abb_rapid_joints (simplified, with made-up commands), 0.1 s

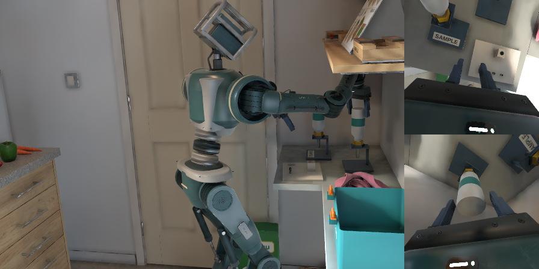R joints 79 16 -53 60 57 -103 -154, 628 -151 250, 18 4 -98, -12 99 1, 78. L joints 53 34 -57 126 -130 92 39, 428 64 177, 40 -28 -87, -57 -82 0, 36. Torso joints 416. Base. Camera -775 -1599 675, 40 89 -24, 90 -42 -6
T_ROB_R: MoveAbsJ [79.2,16.4,-52.5,60.0,57.5,-103.1,-154.2], v10, fine, tool0;
T_ROB_R: g_MoveTo 78.3;
T_ROB_L: MoveAbsJ [53.3,34.1,-57.1,125.6,-129.9,91.9,38.7], v10, fine, tool0;
T_ROB_L: g_MoveTo 35.9;
Set_torso [416.0];
Set_base [0.0,0.0,0.0];

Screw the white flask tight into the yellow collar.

T_ROB_R: MoveAbsJ [82.1,12.1,-53.7,48.6,59.3,-106.4,-159.5], v500, fine, tool0;
T_ROB_R: g_MoveTo 70.3;
Set_base [-0.1,0.0,0.0];
